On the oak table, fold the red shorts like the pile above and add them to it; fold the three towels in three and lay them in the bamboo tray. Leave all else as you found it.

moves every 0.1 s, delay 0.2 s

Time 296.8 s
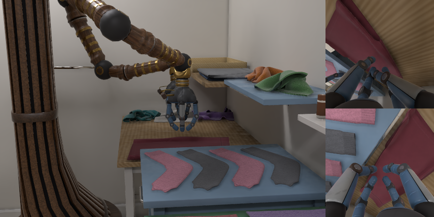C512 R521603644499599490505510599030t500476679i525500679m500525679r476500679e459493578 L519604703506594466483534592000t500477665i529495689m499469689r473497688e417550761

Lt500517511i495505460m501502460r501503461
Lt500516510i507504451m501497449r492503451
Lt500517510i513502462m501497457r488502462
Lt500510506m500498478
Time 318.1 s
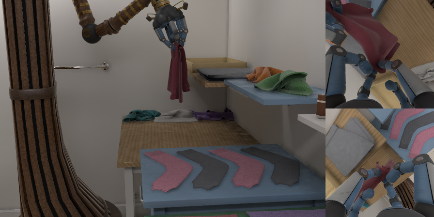C512 R518510660537593499407536492005t500491678i534500632m501515681r466500633e461407570 L515510711538590477407537491004t500508678i534500632m502484681r466500632e403500758

R510462511505498496500 L508462512502499496500
R514461512505498495500 L512461512502500495500
R516462512505498495500 L514462513502500495500
R515464512504498495500 L514463512502499495500e521487488
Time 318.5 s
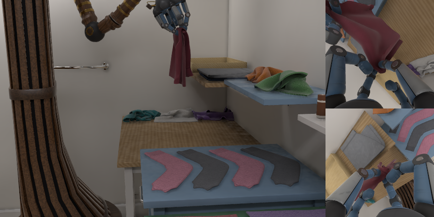C512 R523494665543590507410544492005t500491678i534500632m501515681r466500633e459398568 L519494716545587480411544492004t500508678i534500632m502484681r466500632e409497756

R514467510504497495500 L513467511502499495500
R512472508505497495500 L511472509502499495500
R508479506505498495500 L508480507502499495500
R504486504505498495500 L504486504502499495500
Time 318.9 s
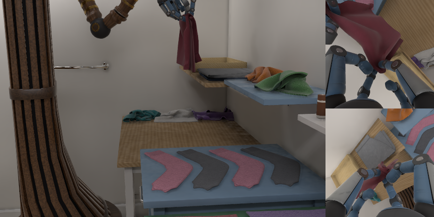C512 R531480670549586514414550491004t500491678i534500632m501515681r466500633e458392567 L526480720551584483414550492004t500508678i534500632m501484681r466500632e417493752

R501493502 L501493503
L499497502500500498500
hold
hold
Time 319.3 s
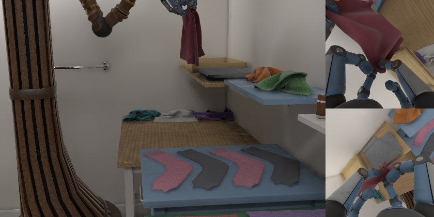C512 R532476670552583519416554492004t500491678i534500632m501515681r466500633e455392565 L528476721555582484416554492004t500508677i534500632m501484681r466500632e418492752

hold
hold
hold
R497499501
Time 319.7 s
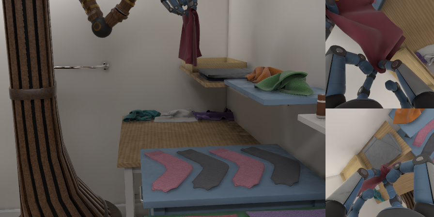C512 R533477671552583519416554492004t500491678i534500632m501515681r466500633e455393565 L528476721555582484417555492004t500508677i534500632m501484681r466500632e417492752

hold
R498499502
hold
hold
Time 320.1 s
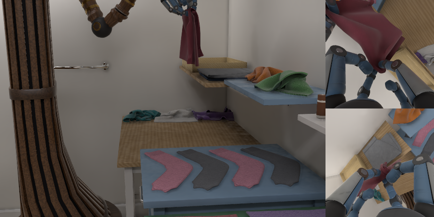C512 R532477671552583519416554492004t500491678i534500632m501515681r466500633e455393565 L528476721555582484417555492004t500508677i534500632m501484681r466500632e417492752

hold
hold
hold
hold
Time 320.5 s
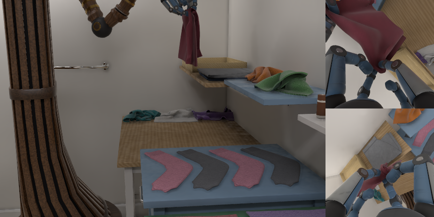C512 R533477671552583519416554492004t500491678i534500632m501515681r466500633e455393565 L528476721555582484417555492004t500508677i534500632m501484681r466500632e417492752

hold
hold
hold
hold
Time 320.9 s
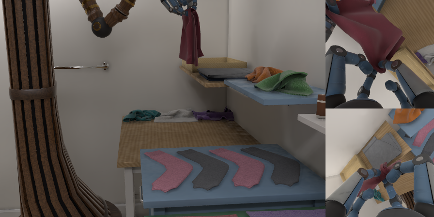C512 R532477671552583519416554492004t500491678i534500632m501515681r466500633e455393565 L528476721555582484417555492004t500508677i534500632m501484681r466500632e417492752

hold
hold
hold
hold
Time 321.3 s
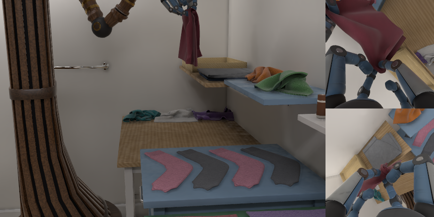C512 R532477671552583519416554492004t500491678i534500632m501515681r466500633e455393565 L528476721555582484417555492004t500508677i534500632m501484681r466500632e417492752

hold
hold
hold
hold
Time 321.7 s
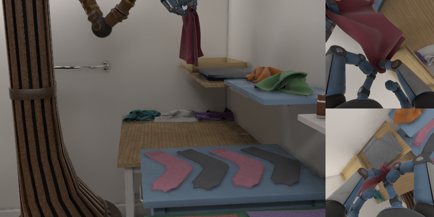C512 R532477671552583519416554492004t500491678i534500632m501515681r466500633e455393565 L528476721555582484417555492004t500508677i534500632m501484681r466500632e417492752

hold
hold
hold
hold
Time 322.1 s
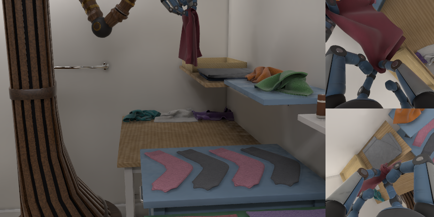C512 R532477671552583519416554492004t500491678i534500632m501515681r466500633e455393565 L528476721555582484417555492004t500508677i534500632m501484681r466500632e417492752

hold
hold
hold
hold
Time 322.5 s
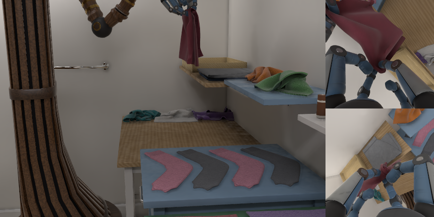C512 R532477671552583519416554492004t500491678i534500632m501515681r466500633e455393565 L528476721555582484417555492004t500508677i534500632m501484681r466500632e417492752

hold
hold
hold
hold
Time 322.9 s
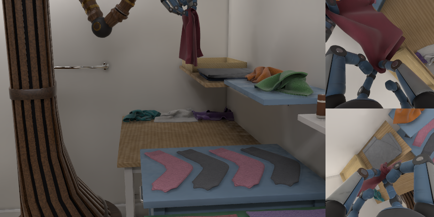C512 R532477671552583519416554492004t500491678i534500632m501515681r466500633e455393565 L528476721555582484417555492004t500508677i534500632m501484681r466500632e417492752

hold
hold
hold
hold
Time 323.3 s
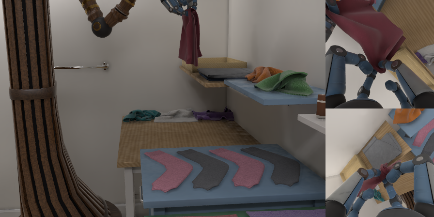C512 R532477671552583519416554492004t500491678i534500632m501515681r466500633e455393565 L528476721555582484417555492004t500508677i534500632m501484681r466500632e417492752

hold
hold
hold
hold
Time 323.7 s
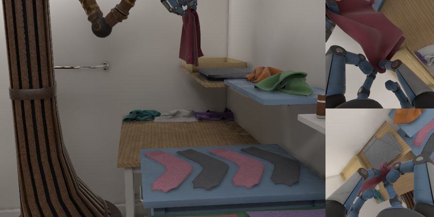C512 R532477671552583519416554492004t500491678i534500632m501515681r466500633e455393565 L528476721555582484417555492004t500508677i534500632m501484681r466500632e417492752

hold
hold
hold
hold
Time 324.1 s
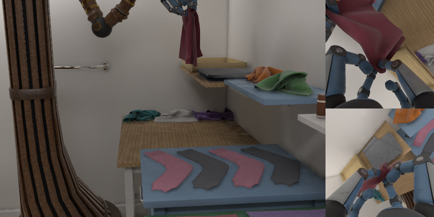C512 R532477671552583519416554492004t500491678i534500632m501515681r466500633e455393565 L528476721555582484417555492004t500508677i534500632m501484681r466500632e417492752

hold
hold
hold
hold
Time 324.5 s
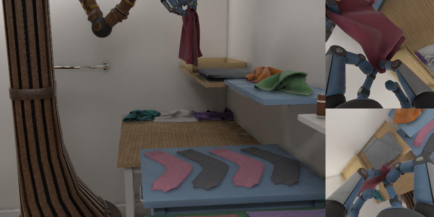C512 R532477671552583519416554492004t500491678i534500632m501515681r466500633e455393565 L528476721555582484417555492004t500508677i534500632m501484681r466500632e417492752

hold
hold
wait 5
R510498498501500497500 L510499498501500497500
R523498495501500493500 L523498496501499494500
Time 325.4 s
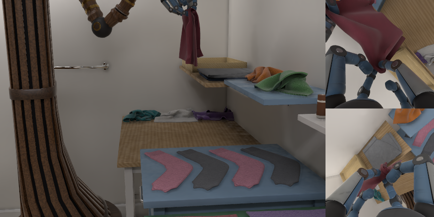C512 R532477671552583519416554492004t500491678i534500632m501515681r466500633e455393565 L528476721555582484417555492004t500508677i534500632m501484681r466500632e417492752

R532499493501499492500 L532499495501499492500
R537500494502499491500 L537500496502499491500
R541500496502500490500e502522501 L541500497502499490500
R543500496502500490500e504523503 L543500497501499490500
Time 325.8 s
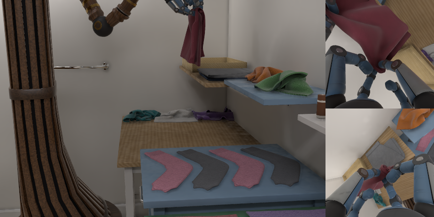C512 R542476669558579520420560492004t500491678i534500632m501515681r466500633e454396565 L537476719561578486421560492004t500508677i534500632m501484681r466500632e420491751

R544500496502499490500e506524506 L544500498501500490500
R545501496502499490500 L545500498501500489500
R546502496501500490500 L546502498501499489500
R546502496501500490500 L546502498501499489500
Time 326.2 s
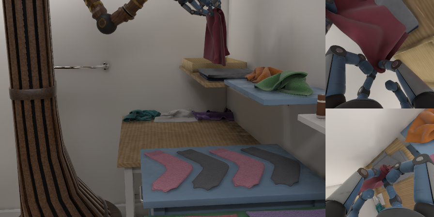C512 R564477666569569523430571493004t500491678i534500632m501515681r466500633e458406568 L560477717571569488430571494004t500508677i534500632m501484681r466500632e427486750

R546503499501500490500 L546503502501500490500
R546503503501500491500 L546504505501500491500
R545503506501500492500 L545503507500500492500
R543504506501500492500 L543504507500500492500
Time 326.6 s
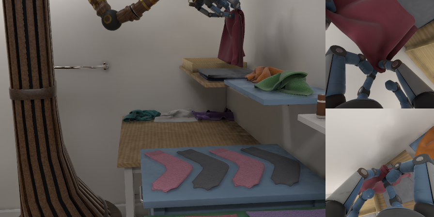C512 R586479665577559525440580494004t500491678i534500632m501515681r466500633e464414573 L581478716580559490440580495004t500508677i534500632m501484681r466500632e435481750

R538506505501500492500e516528521 L537506507500500492500
R531507504501501493500e513527520 L530507505500500493500
R519509503500501495500e509523516 L519509503500500495500
R508511502500500496500e503522511 L508512502500500497500
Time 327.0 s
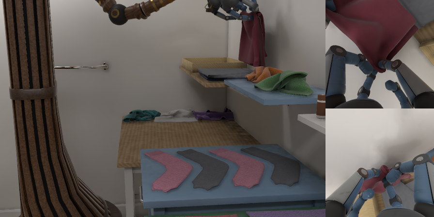C512 R605482667582551526448585495004t500491678i534500632m501515681r466500633e472423581 L600481719585551491448585495004t500508677i534500632m501484681r466500632e443474750

R494514500e495524505 L494515501
R482516499 L482516500
R473518499 L472519499500500499500
R468520498 L468521498
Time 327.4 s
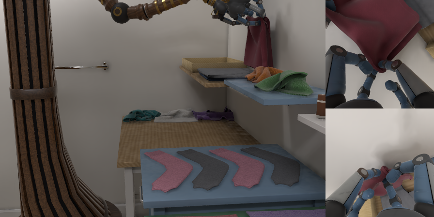C512 R608488667584548526451587495004t500491678i534500632m501515681r466500633e469432583 L603487719587548491451587495004t500508677i534500632m501484681r466500632e440477751

R466524497500500501500 L466524498500500500500
R465527498 L466526497500500501500
R466528498500500501500 L466529498e474517501
R466529498 L467530498
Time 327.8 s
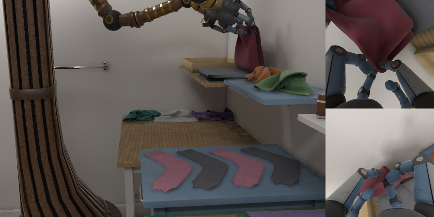C512 R594498666584548525451587495004t500491678i534500632m501515681r466500633e458442579 L589498717587548491451587495004t500508677i534500632m501484681r466500632e428487753

R467530498500500501500 L467530498500500501500
R468530498500500502500e476521500 L468529498500500502500
R470529499500500503500e478518500 L470529498500500502500
R471528499 L471529498500500502500
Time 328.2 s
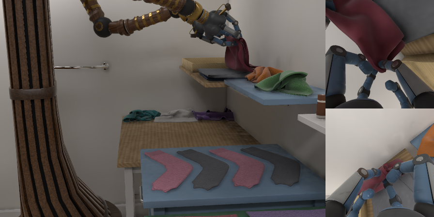C512 R580512664583550525450586495004t500491678i534500632m501515680r466500633e445453578 L575511716586550491449586495004t500508677i534500632m501484681r466500632e415495756

R472527498499500502500 L472528499500500502500
R474526498499500503500 L474526499500500502500
R476524499500500502500 L476524499
R478522499 L478523498
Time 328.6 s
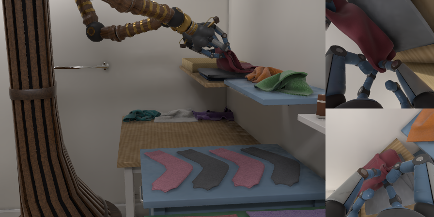C512 R568524663581553525447585495004t500492678i534500632m501515680r466500633e435460578 L563524715585553491447585495004t500508677i534500632m501484681r466500632e405499760

R480519498500500501500 L481520499500500501500
R482517499500500502500 L483517500499500502500
R485514500500500503500e494504501 L485513500499500503500
R488510499499500503500 L487511499
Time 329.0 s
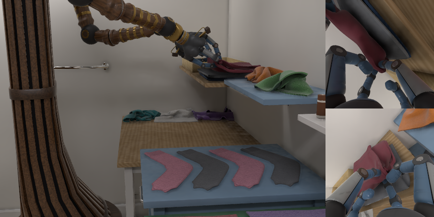C512 R559534663580554525445584495004t500492678i534500632m501515680r466500633e427464579 L554534714584554490445584495004t500508677i534500632m501485681r466500632e398502762

R489507500 L490507499500500501500
R491505500 L492505500
L494502500
Rm499486493
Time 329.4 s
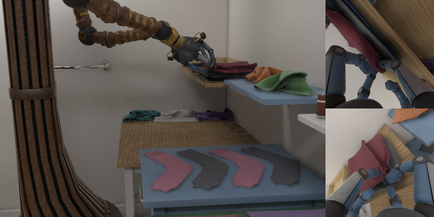C512 R555539662579557525443582495004t500492678i534500632m501515680r466500633e425465579 L550538714582556490443582494004t500508678i534500632m501485681r466500632e396503763

R498499501m499486492
hold
hold
R498499501
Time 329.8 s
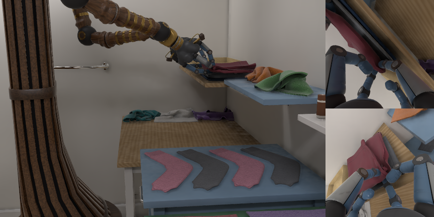C512 R554539662579557525443582495003t500491678i534500632m501514680r466500633e425465579 L549539714582556490443582495004t500508678i534500632m501485681r466500632e395503764

Lm499501498
Lm499493501
hold
Lm499493500
Lm499493500
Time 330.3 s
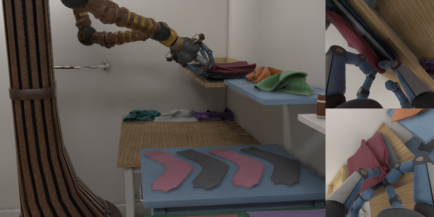C512 R554539662579557525443582495003t500491678i534500632m501514680r466500633e425465579 L549539714582556490443582495007t500506676i534500632m501479682r466500632e395503764

Lm500493500
Lm500493500
Lm500493500
Lm500493500
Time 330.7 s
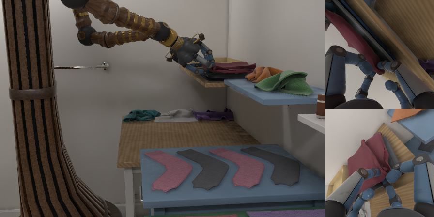C512 R554539662579557525443582495003t500491678i534500632m501514680r466500633e425465579 L549539714582556490443582495013t500504675i534500632m500471681r466500632e395503764

Lm500493499
Lm500493499
Lm500494499
Lm500494499
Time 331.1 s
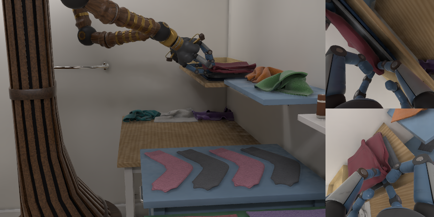C512 R554539662579557525443582495003t500491678i534500632m501514680r466500633e425465579 L549539714582556490443582495021t500504675i534500632m500464680r466500632e395503764

Rt500499499 Lm500496499
Rt500488502
Rt500488502
Rt500488502
